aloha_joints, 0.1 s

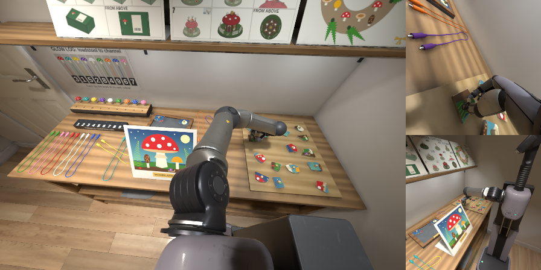R joints 137 103 -113 68 -53 78 65, -200 -592 34, 0 0 -100, 42 -91 0, 2, tips 12 28 105, 13 49 106, 5 36 62, -8 34 55. Torso joints 836. Base. Head -85 52. Camera 55 -77 682, 5 -61 -79, -100 -9 0
[2.386, 1.790, -1.972, 1.184, -0.925, 1.362, 1.129, 0.02, 0.012, 0.028, 0.105, 0.013, 0.049, 0.106, 0.005, 0.036, 0.062, -0.008, 0.034, 0.055, 0.836, 0.000, 0.000, 0.000, -1.484, 0.909]

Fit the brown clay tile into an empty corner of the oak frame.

[2.387, 1.793, -1.971, 1.180, -0.925, 1.360, 1.130, 0.00, 0.013, 0.038, 0.102, 0.014, 0.040, 0.103, 0.005, 0.036, 0.060, -0.008, 0.034, 0.052, 0.836, 0.000, 0.000, 0.000, -1.483, 0.909]
